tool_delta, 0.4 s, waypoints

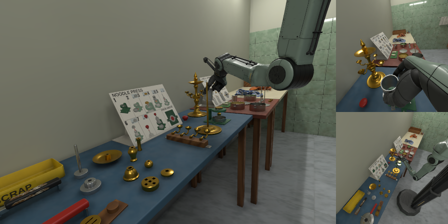R 242 147 1092, -47 76 45, 71 2 70, 32, tips 19 21 149, 19 89 150, 8 54 76, -14 51 68. Base. Camera 357, -2 23 97, 100 8 0

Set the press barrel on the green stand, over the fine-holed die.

R448564509481501520485t503526495i504474494m500500500r500500500
